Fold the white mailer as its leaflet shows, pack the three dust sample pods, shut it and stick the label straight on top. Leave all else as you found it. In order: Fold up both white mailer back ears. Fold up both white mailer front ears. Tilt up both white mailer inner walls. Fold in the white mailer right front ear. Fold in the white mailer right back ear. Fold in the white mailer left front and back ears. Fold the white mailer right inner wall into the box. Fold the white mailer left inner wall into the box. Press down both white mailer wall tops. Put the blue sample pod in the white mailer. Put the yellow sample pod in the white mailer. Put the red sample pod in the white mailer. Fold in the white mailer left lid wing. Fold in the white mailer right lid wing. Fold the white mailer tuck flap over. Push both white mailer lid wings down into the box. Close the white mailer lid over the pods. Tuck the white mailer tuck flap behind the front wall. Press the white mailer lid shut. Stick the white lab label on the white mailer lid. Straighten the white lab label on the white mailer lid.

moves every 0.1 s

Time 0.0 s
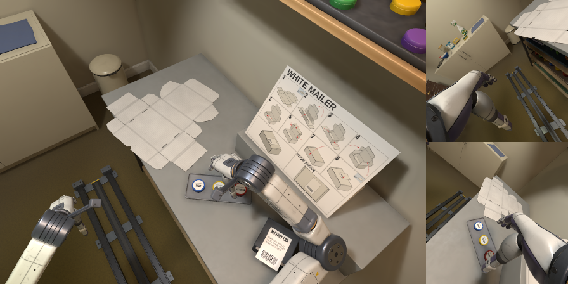C556 R508693347500600500442500581096t515488623i521606624m504606625r487607622l472604602e578699299 L395712323500600500558500419096t515512623i521394624m504394625r487393622l472396602e371703240

hold
R500499500 L500499500
R500495500e500495500 L500495500e500495500
R500490500e500490500 L500490500e500490500
R500485500e501484499 L500485500e500485500
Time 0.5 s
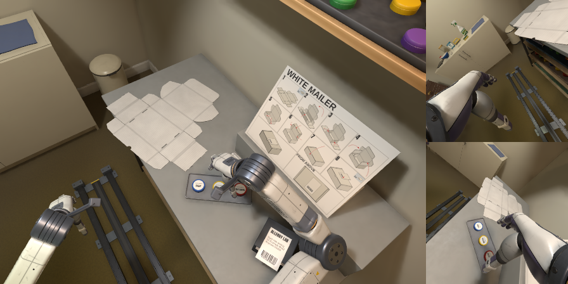C556 R508691347500600500442500581096t515488623i521606624m504606625r487607622l472604602e578697300 L395710323500600500558500419096t515512623i521394624m504394625r487393622l472396602e371701240

R500481499e501480499 L500481500e500481500
R500476500e500477500 L500476500e500476500
R500472500e498475502 L500472500e501473501
R500471500e497475503 L500471500e501473501
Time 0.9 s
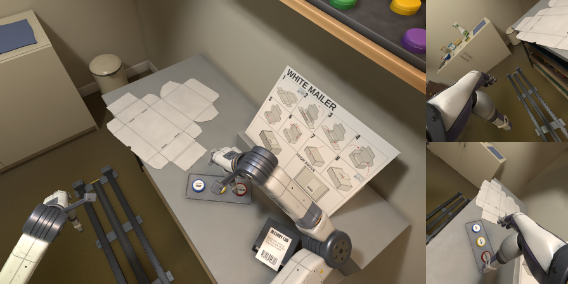C556 R508683347500600500442500581096t515488623i521606624m504606625r487607622l472604602e578689300 L395701323500600500558500419096t515512623i521394624m504394625r487393622l472396602e371693240

R500472500e498475502 L500472500e501474501
R500475500e500475500 L500474500e500475500
R500474500e500475500 L500474500e500474500
R500476500e500476500 L500476500e500476500
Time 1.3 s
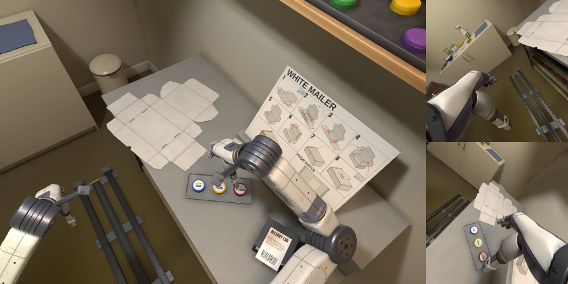C556 R508672347500600500442500581096t515488623i521606624m504606625r487607622l472604602e577679300 L395691323500600500558500419096t515512623i521394624m504394625r487393622l472396602e371683240

R500477500e500477500 L500478500e500477500
R500478500e500477500 L500478500e500477500
R500477500e500477500 L500478500e500477500
R500478500e500477500 L500477500e500478500
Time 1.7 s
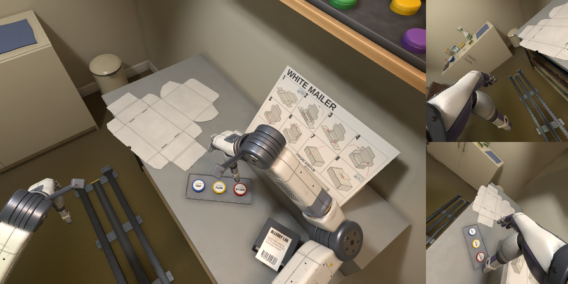C556 R508663347500600500442500581096t515488623i521606624m504606625r487607622l472604602e577671300 L395682323500600500558500419096t515512623i521394624m504394625r487393622l472396602e371674240

R500477500e500477500 L500477500e500477500
R500477500e500476500 L500476500e500476500
R500476500e500476500 L500476500e500476500
R500475500e500475500 L500475500e500476500
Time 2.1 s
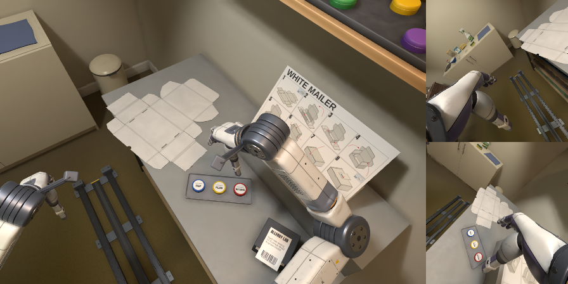C556 R508655347500600500442500581096t515488623i521606624m504606625r487607622l472604602e577662300 L395673323500600500558500419096t515512623i521394624m504394625r487393622l472396602e371665240

R500475500e500475500 L500475500e500475500
R500475500e500475500 L500476500e500475500
R500476500e500476499 L500476500e499476500
R500478500e501477499 L500478500e500478500
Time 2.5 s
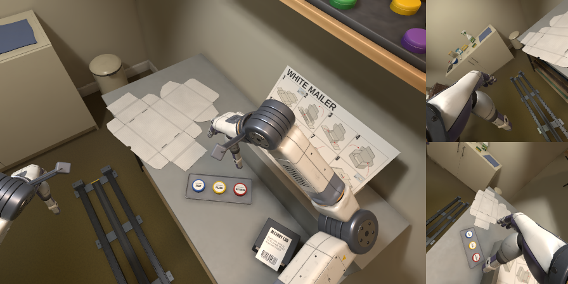C556 R508645347500600500442500581096t515488623i521606624m504606625r487607622l472604602e577652300 L395664323500600500558500419096t515512623i521394624m504394625r487393622l472396602e371656240

R500478500e500478500 L500478500e500478500
R500479500e500479500 L500479500e500478500
R500479500e500479500 L500479500e500479500
R500479500e500479500 L500479500e500479500
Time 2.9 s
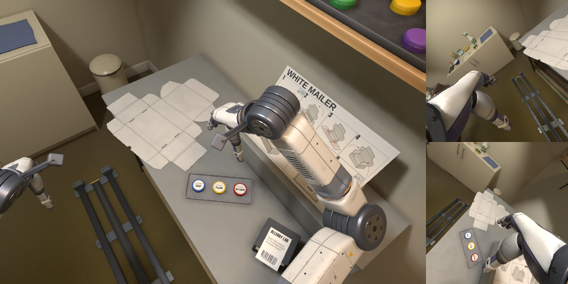C556 R508637347500600500442500581096t515488623i521606624m504606625r487607622l472604602e577644300 L395656323500600500558500419096t515512623i521394624m504394625r487393622l472396602e371648240

R500479500e500479500 L500479500e500480500
R500479500e500479500 L500479500e500479500
R500482500e501480499 L500482500e499481500
R500485500e503480497 L500485500e498482499
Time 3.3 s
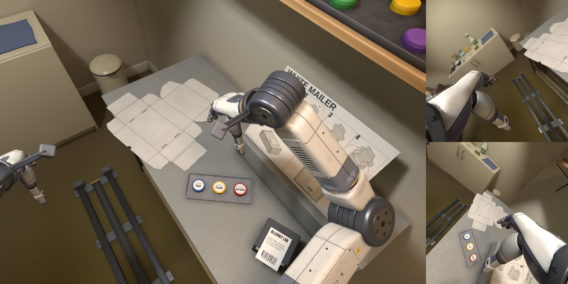C556 R508629347500600500442500581096t515488623i521606624m504606625r487607622l472604602e577636300 L395648323500600500558500419096t515512623i521394624m504394625r487393622l472396602e371640240

R500490500e503486497 L500490500
hold
hold
hold
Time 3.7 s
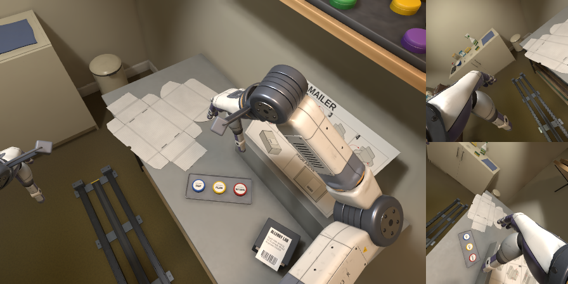C556 R508627347500600500442500581096t515488623i521606624m504606625r487607622l472604602e578633299 L395646323500600500558500419096t515512623i521394624m504394625r487393622l472396602e371637240

hold
hold
hold
Rm500499500
Ri498500500m500485500r500492501l500499501
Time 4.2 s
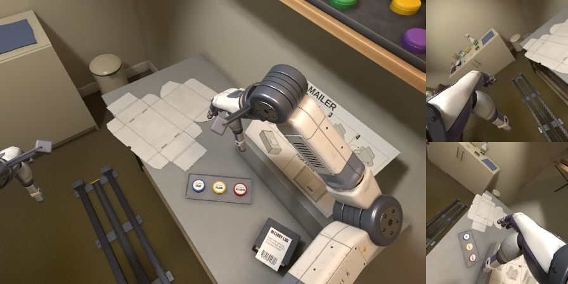C556 R508627347500600500442500581096t515488623i521606624m504606625r487607622l472604602e578633299 L395645323500600500558500419096t515512623i521394624m504394625r487393622l472396602e371637240

Ri496500500m500453485r500462496l502480507
Ri495500500m501444465r502437471l505448499
Ri496500500m502456453r502445450l507437472
Rm502481463r502471450l505457452
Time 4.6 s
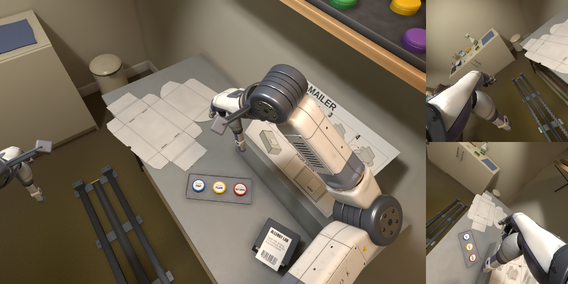C556 R508627347500600500442500581072t515488623i516605624m505546586r489541585l478544591e578633299 L395645323500600500558500419096t515512623i521394624m504394625r487393622l472396602e371637240

Rr501494471
Rl501499483
Rr501501497l501500498
Rm500500499l501500498 Lm500501500
Rl500500498 Li498500500m500515500r500508501l500501501
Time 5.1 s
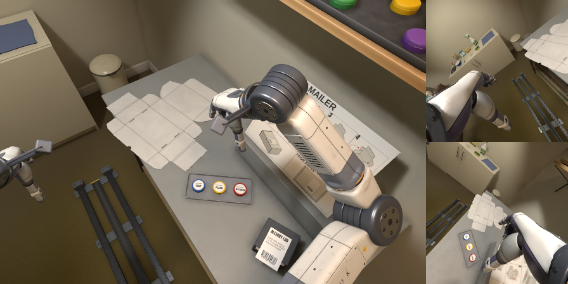C556 R508627347500600500442500581072t515488623i515605624m506544575r490540567l479538563e578633299 L395645323500600500558500419096t515512623i521394624m504394625r487393622l472396602e371637240

Li496500500m500547485r500538496l502520507
Rl500500499 Li495500500m501556465r502563471l505552499
Lm502544453r502555450l507563472
Li498500500m502519463r502529451l505543452
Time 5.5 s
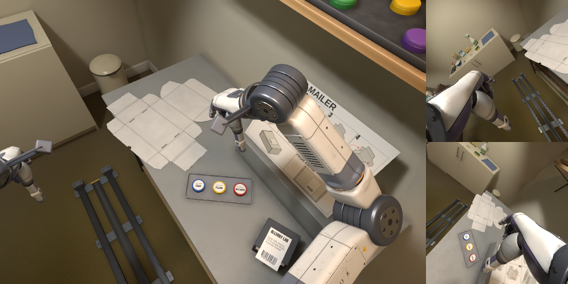C556 R508627347500600500442500581072t515488623i515605624m506544574r491541566l479539561e578633299 L395645323500600500558500419074t515512623i516395624m505451593r489454596l476446602e371637240

Lr501506471
Rl500500499 Ll500500480
Lm500500498r501499497
R493509498500496500500t500511501i500484500 L498507494500503500500t500489501i499511501r500500498l501500498e491502493
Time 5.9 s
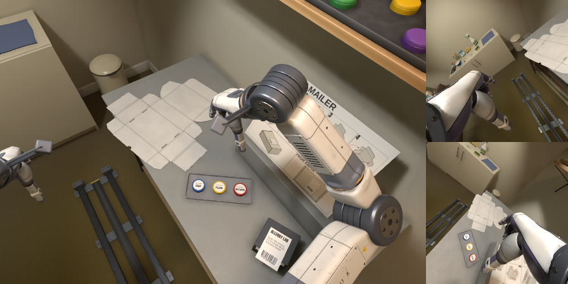C556 R508627347500600500442500581072t515488623i515605624m506544574r491541566l479539560e578633299 L395645323500600500558500419072t515512623i516395624m506456575r490460567l478461561e371637240

R481524495500489501500t500512501i500483499 L495519485501509500500e476508480
R470537492500482502500t500513501i500485496e504506497 L492530476502514500500t500487501i500513501e468520469
R464542491500479502500t500510497i500486483e505507495 L490536472502516499500t500490497i500513490e467529466
R463542491501479502500t500511491 L490535472502516499500t500489491i500513486
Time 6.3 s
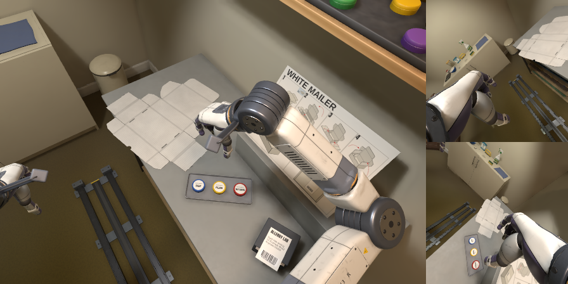C556 R499638344499600500427499568046t515502624i515584619m506544574r491541566l479539560e580635298 L393655316500600502545502411049t515498624i515411624m506456574r490460566l479461560e361643231

R465543491501480503500t501513483i500497492 L491535473501516500500t501487483i501511483
R466544491500479503500t501510486i500501498 L492535472501516500500t500490485i500502492
R466543491500479503500t500507499i501494497m500500499r500500499l500501499 L492535472502516500500t500496492i501502496e482534461
R464543491500479502500t499497503i501498497m500499500r499500500l500501500 L490535472502516499500t499499500i500501500
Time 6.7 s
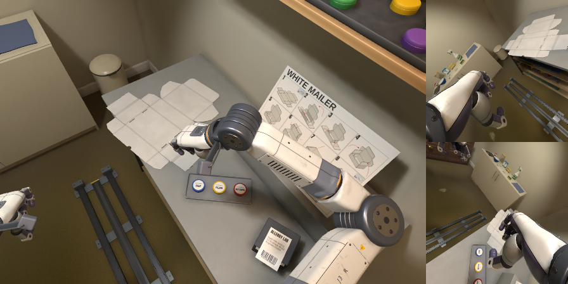C556 R486654341496600500411497546030t516516610i516578609m506544574r491541566l479539559e579636299 L390668305500600504526504403031t516484608i516421609m506456574r490460566l479461560e353655216

R464543491500480502500t499499500i500499500m500499500 L490535473502516499500t500496500i501506497m500500498r500499498l500500498
R464543491500479502500t500500495i500503501m500500501 L490534473501516500500t500498499i500501500m500501500r500499500l500500499
R466543492500479503500 L491535473501516500500t501494497i501504498m500500498r500499498l500500498
R466543492500479503500t500501496 L492535472502517500500t500502499i499497501m500500501r500500501l500500501
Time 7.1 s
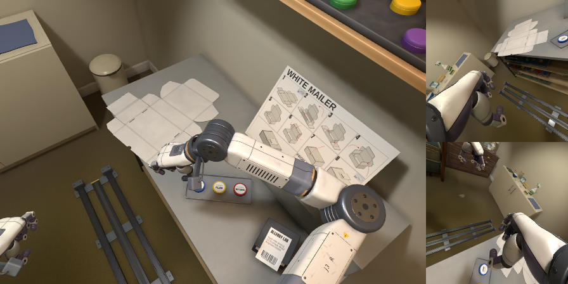C556 R472671337494600498402494520029t516516609i516578608m506543575r490541566l478540559e573639304 L386681295501600506505506400026t516482608i516424608m506457573r490459565l479461559e348664200

R466543492501480503500t500500498 L491535473502516499500i500498500
R464543491501480502500 L490535472502516499500
R465543491501480502500e470514520 L490534473502516499500
R465543491500479502500 L491535473502516500500
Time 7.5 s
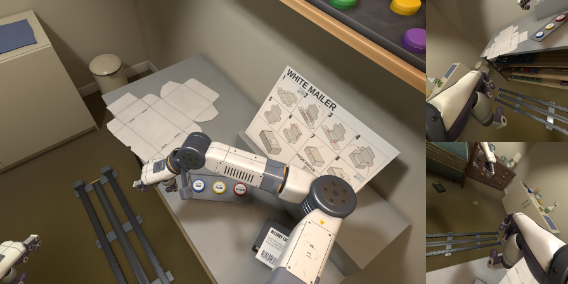C556 R459687334492600497401492493030t516516607i516578608m506543575r490541566l478540559e563645312 L383694284504600508483509402030t516484607i516422608m506456574r490460566l478461559e346669183

R466543492500479502500 L492535473502516500500
R465543491500479503500 L491535472501516500500
R465543491500480503500 L490535472501516500500
R465542491501480502500 L490534473502516500500
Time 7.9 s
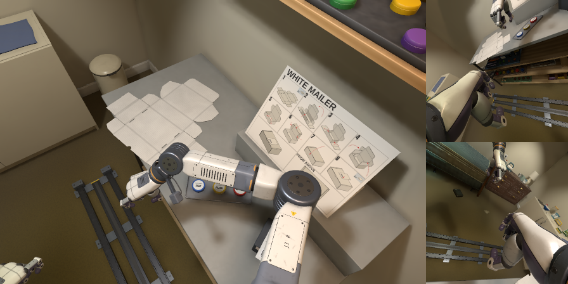C556 R445704330490599494407488466030t516516607i516578608m506543575r490541566l478540559e549653318 L380708274505599510463511408030t516484607i516422608m506456574r490460566l478461559e347670169

R465543491501479502500 L491535473502516499500
R464543491501479502500 L491535473502516499500
R464544491500479502500e448525504 L491535473502516500500
R471534493500484502500 L492528478502513500500
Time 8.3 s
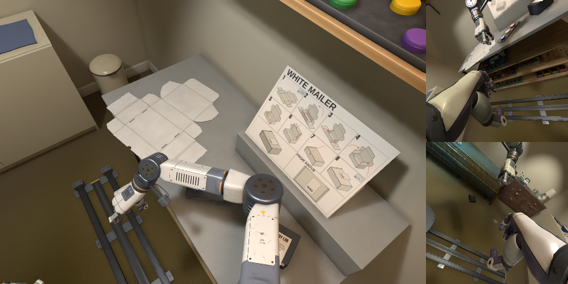C556 R432720326489599491419486442030t516516607i516578608m506543575r490541566l478540559e530664320 L377721264508599511445514418030t516484607i516422608m506456574r490460566l478461559e348671159

R484519496501491501500 L495516487501508500500
hold
hold
R501499500500500500500
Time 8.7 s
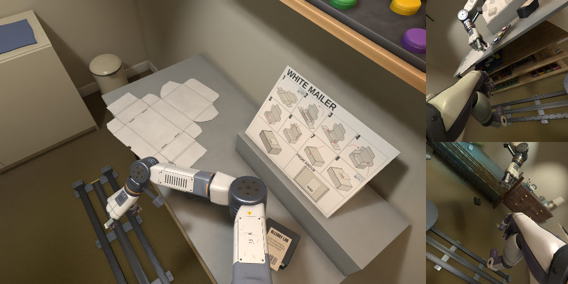C556 R428725325489599491425486436030t516516607i516578608m506543575r490541566l478540559e524666320 L376725260509599511439514422030t516484607i516422608m506456574r490460566l478461559e349671157

R500500500
hold
hold
Re500509497
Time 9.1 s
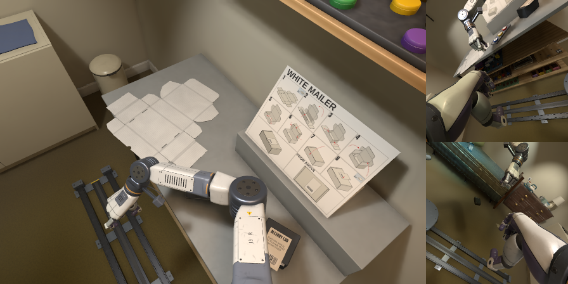C556 R428725325490599491425486436030t516516607i516578608m506543575r490541566l478540559e524666320 L376725260509599511439514422030t516484607i516422608m506456574r490460566l478461559e349671157

Re500518493
Re499525490
Re498525489
Re496525488
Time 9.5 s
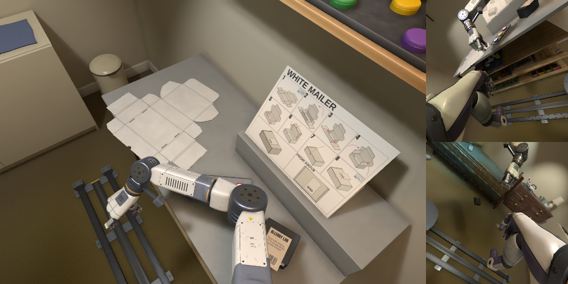C556 R428725325489599491425486436030t516516607i516578608m506543575r490541566l478540559e524674317 L376725261509599511439514422030t516484607i516422608m506456574r490460566l478461559e349671157

Re495525487
Re493525487
Re492525486
Re491523486
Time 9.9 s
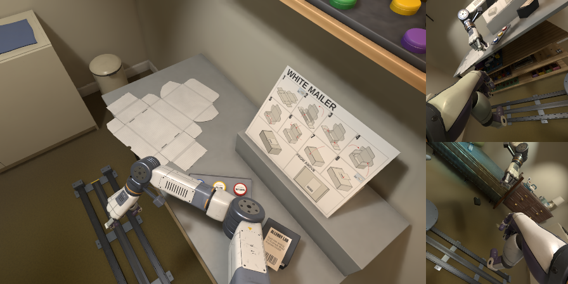C556 R428725325489599491425486436030t516516607i516578608m506543575r490541566l478540559e522684312 L376725261509599511439514422030t516484607i516422608m506456574r490460566l478461559e349671157

hold
hold
hold
hold
B501500499
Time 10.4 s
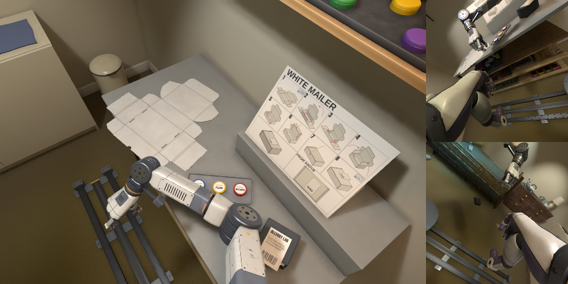C556 R428725325489599491425486436030t516516607i516578608m506543575r490541566l478540559e520687310 L376725261509599511439514422030t516484607i516422608m506456574r490460566l478461559e349671157

B503500496
B506500492
B510500488
B514500483
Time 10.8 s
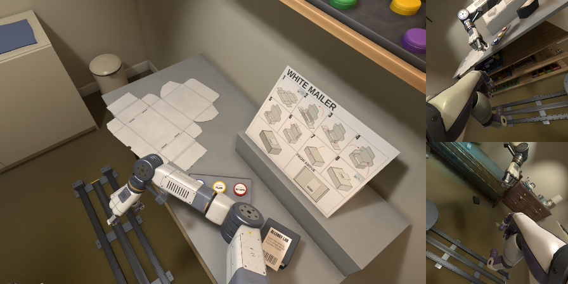C556 R430725329489599492423486438030t516516607i516578608m506543575r490541566l478540559e521687311 L376725266509599511437514424030t516484607i516422608m506456574r490460566l478461559e347671162

B518500479
B521501475
B525501471
B529502466
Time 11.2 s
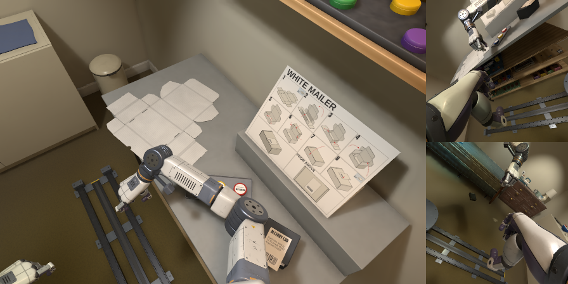C556 R435725340489599493418486444030t516516607i516578608m506543575r490541566l478540559e524687315 L376725281510599510431514429030t516484607i516422608m506456574r490460566l478461559e340671178

B533503463
B537504459
B541506456
B545508452
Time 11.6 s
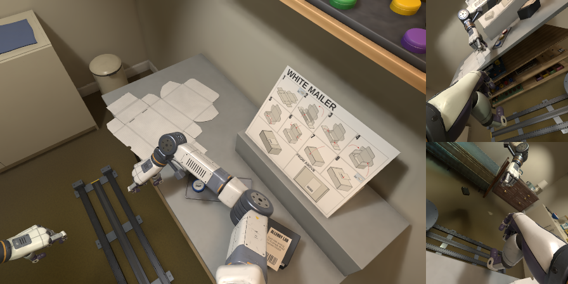C556 R442725357488599494412486454030t516516607i516578608m506543575r490541566l478540559e528687321 L377725305511599509423514437030t516484607i516422608m506456574r490460566l478461559e329671207

B548510450
B552512447
B555515444
B557519441
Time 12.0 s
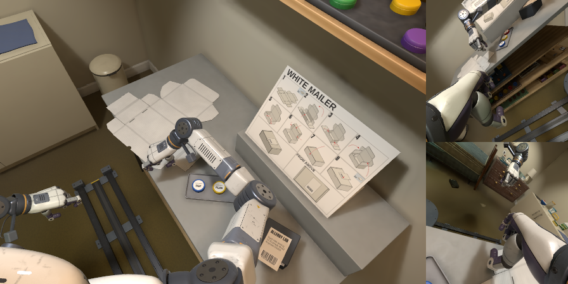C556 R452725377487599496406486469030t516516607i516578608m506543575r490541566l478540559e531687328 L379725337512599507414514450030t516484607i516422608m506456574r490460566l478461559e317671246

B559523439
B562526437
B565530435
B565534434
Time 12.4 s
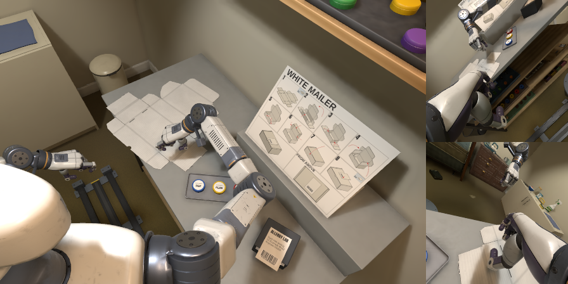C556 R462725398486599498402486486030t516516607i516578608m506543575r490541566l478540559e531687335 L383725372513599505407514467030t516484607i516422608m506456574r490460566l478461559e306671293

B564539434
B563543433
B563546432
B561549431
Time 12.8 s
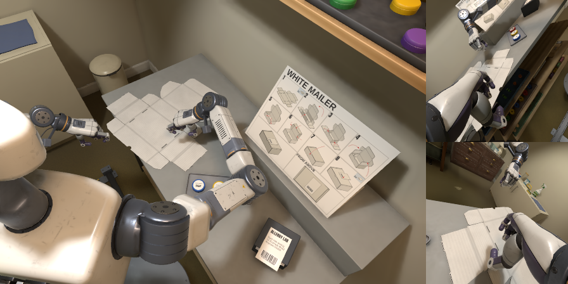C556 R470725416486599501401486506030t516516607i516578608m506543575r490541566l478540559e527687341 L387725406514599502402514486030t516484607i516422608m506456574r490460566l478461559e297671344

B558553431
B555555431
B553557431
B548559433
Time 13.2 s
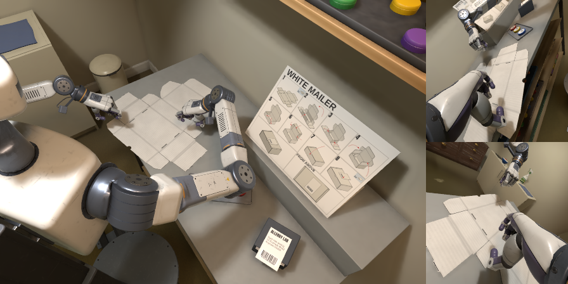C556 R476725430487599504404486525030t516516607i516578608m506543575r490541566l478540559e518687345 L393725436514599499401514505030t516484607i516422608m506456574r490460566l478461559e294671394

B543560434
B540560434
B536559437
B531558439
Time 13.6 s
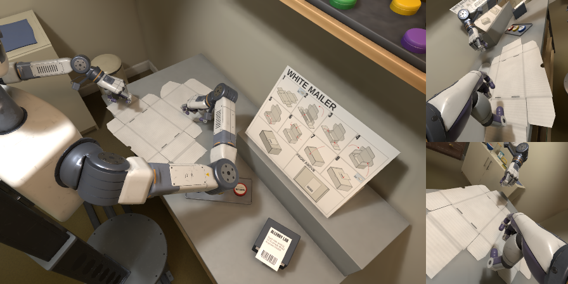C556 R480725438488599506411486543030t516516607i516578608m506543575r490541566l478540559e505687347 L400725459514599496404514524030t516484607i516422608m506456574r490460566l478461559e294671437

B527557441
B523554443
B520552445
B516549449
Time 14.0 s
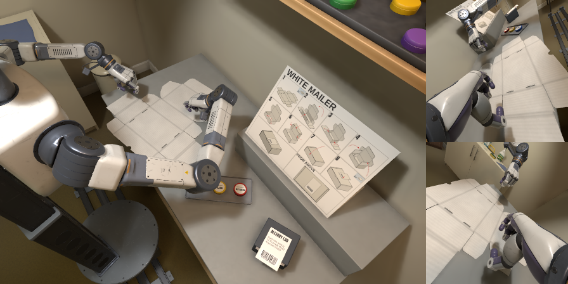C556 R481725440489599508419486557030t516516607i516578608m506543575r490541566l478540559e492687347 L405725474513599494409514539030t516484607i516422608m506456574r490460566l478461559e298671470

B513546452
B511542455
B508537459
B506534462
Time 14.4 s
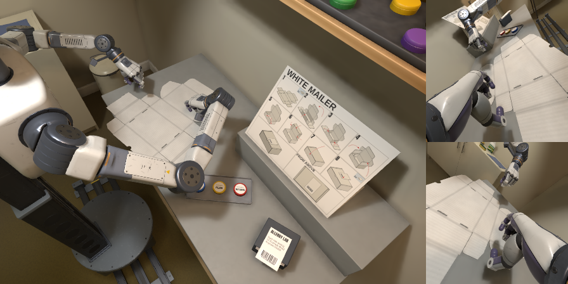C556 R481725439490599509427486567030t516516607i516578608m506543575r490541566l478540559e479687346 L410725483512599493415514550030t516484607i516422608m506456574r490460566l478461559e304671494

B504531465
B503527469
B503523474
B502519479
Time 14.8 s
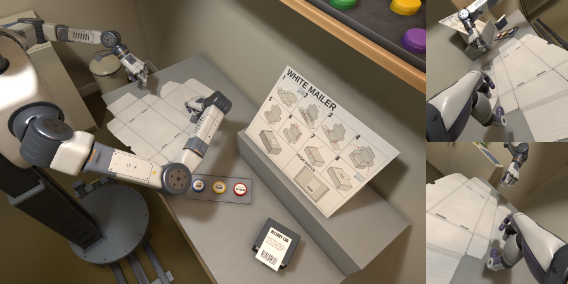C556 R480725437491599510433486573030t516516607i516578608m506543575r490541566l478540559e470687344 L413725487512599492419514557030t516484607i516422608m506456574r490460566l478461559e309671508

B500515483
B500511486
B501507491
B500504495
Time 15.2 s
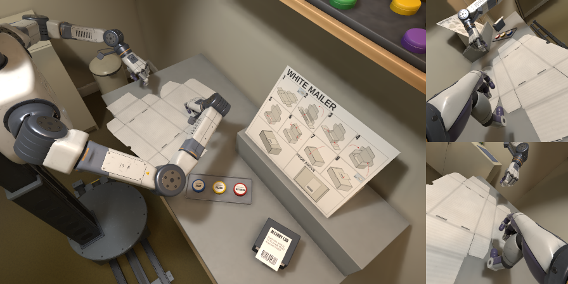C556 R480725436491599511435486575030t516516607i516578608m506543575r490541566l478540559e466687344 L415725488511599491421514560030t516484607i516422608m506456574r490460566l478461559e312671514

hold
hold
R500502499 L500502499
R501513499 L502513500
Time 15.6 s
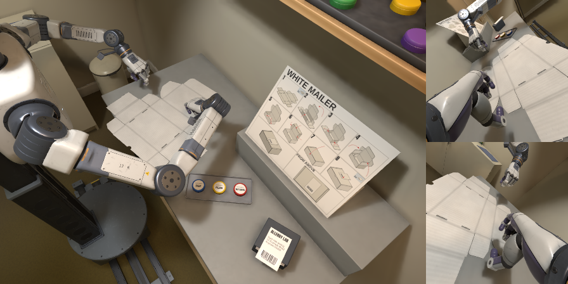C556 R480725436491599511435486575030t516516607i516578608m506543575r490541566l478540559e465687344 L415725487511599491422514560030t516484607i516422608m506456574r490460566l478461559e312671514

R501526499 L503526500
R501534498 L504534499
R502535498 L503535499500501500500
R502534498 L504534499
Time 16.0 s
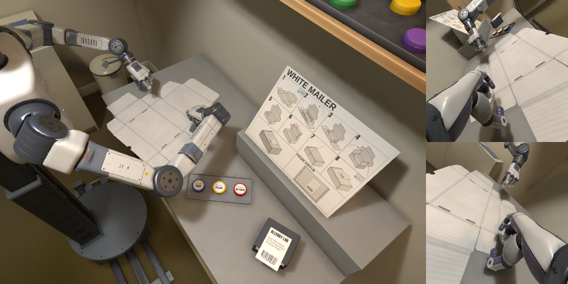C556 R481737435491599510435486575030t516516607i516578608m506543575r490541566l478540559e463690344 L416737487511599491422514561030t516484607i516422608m506456574r490460566l478461559e314676512

R501534498 L503533499
R500528499 L503527499
R500520500 L502520499
R499514500 L501515499
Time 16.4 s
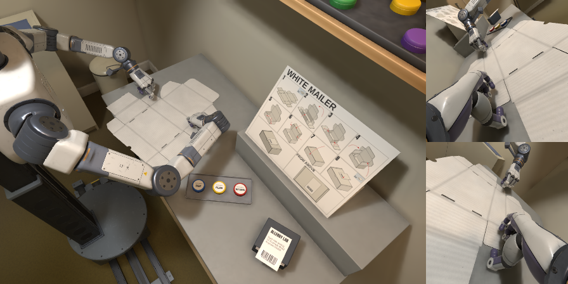C556 R481747435491599510435486575030t516516607i516578608m506543575r490541566l478540559e460693346 L417747487511599491422514561030t516484607i516422608m506456574r490460566l478461559e316681509

R499511500 L501512499
R499507500
L500503500
hold
hold
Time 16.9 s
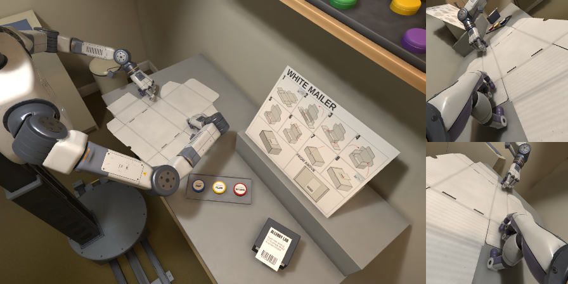C556 R480749435491599510435486575029t516516607i516578608m506543575r490541566l478540559e460694347 L417749487511599492422514561030t516484607i516422608m506456574r490460566l478461559e317683509

R499502502 L502501498
R497502504 L504501497
R495501505 L506501495
R495501505 L506501496t501500499
